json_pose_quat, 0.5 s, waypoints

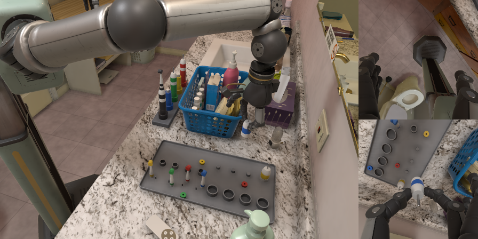R 569 -510 201, 0 4 -100, 18 98 4, 16, tips 0 -18 144, 23 87 140, 0 15 146, -23 87 141. L 301 205 345, 0 0 -100, 0 -100 0, 126, tips 0 76 145, 23 -74 147, 0 -74 147, -23 -74 147. Base. Camera 161 -924 670, 32 70 -64, 91 -42 0
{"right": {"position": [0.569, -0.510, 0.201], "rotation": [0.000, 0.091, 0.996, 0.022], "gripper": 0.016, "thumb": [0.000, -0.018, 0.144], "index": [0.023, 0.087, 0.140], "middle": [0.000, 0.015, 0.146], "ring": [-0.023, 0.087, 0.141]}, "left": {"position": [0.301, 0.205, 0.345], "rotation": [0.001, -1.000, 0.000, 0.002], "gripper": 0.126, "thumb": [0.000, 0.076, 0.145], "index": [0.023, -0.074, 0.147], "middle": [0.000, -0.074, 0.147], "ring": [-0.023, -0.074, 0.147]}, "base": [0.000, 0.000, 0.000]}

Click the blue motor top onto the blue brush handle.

{"right": {"position": [0.535, -0.373, 0.234], "rotation": [-0.006, 0.041, 0.999, 0.022], "gripper": 0.001, "thumb": [0.000, 0.012, 0.128], "index": [0.023, 0.077, 0.146], "middle": [0.000, -0.028, 0.116], "ring": [-0.023, 0.083, 0.143]}, "left": {"rotation": [0.000, -1.000, 0.000, 0.001]}}
